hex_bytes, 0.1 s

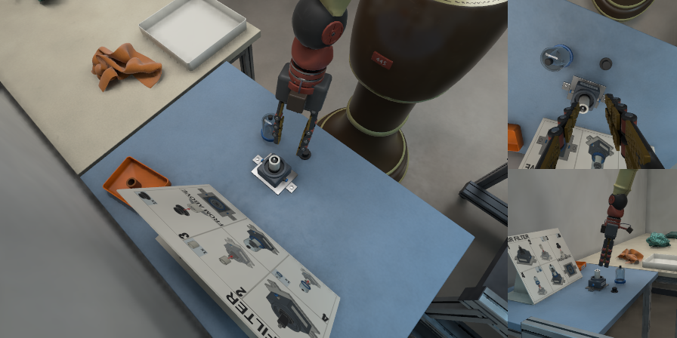R 46 579 343, -12 98 -18, 93 5 -37, 46. Base. Camera 717, -6 90 42, 100 6 0

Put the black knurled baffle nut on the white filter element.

8678598227DA83D726A65800800800
